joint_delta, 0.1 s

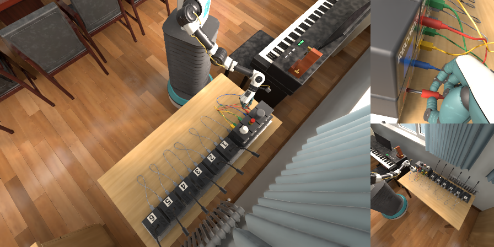R joints 46 -1 44 -44 -90 129, 603 -358 36, 33 -20 -92, -49 -87 1, 1, tips 15 34 107, 18 55 109, 6 45 63, -10 43 56, -22 42 51. Torso joints 325. Base. Camera 454 -1048 1199, -16 31 -94, 89 45 0

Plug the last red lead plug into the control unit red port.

R507501486501505505499t500503497i501492496m500500500r500500500l501499500 B500500500
